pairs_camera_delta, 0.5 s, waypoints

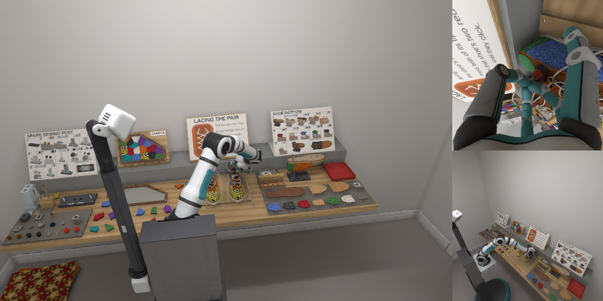R 71 85 1840, -35 21 91, -70 58 -41, 1, tips 0 -9 134, 89 -29 145, 6 6 133, -7 6 133, -89 -29 145. Base. Camera 1203, -5 -85 -53

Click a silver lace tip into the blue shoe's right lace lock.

position x=+0 y=+6 z=+4 rotation rx=-0.1 ry=-0.1 rz=+0.0 grip=+1 thumb thumb_x=+0 thumb_y=+18 thumb_z=-18 index index_x=+0 index_y=+0 index_z=+0 middle middle_x=-11 middle_y=-13 middle_z=-15 ring ring_x=+12 ring_y=-13 ring_z=-14 little little_x=+0 little_y=+0 little_z=+0 | base forward=+0 left=+0 turn_left=+0.0
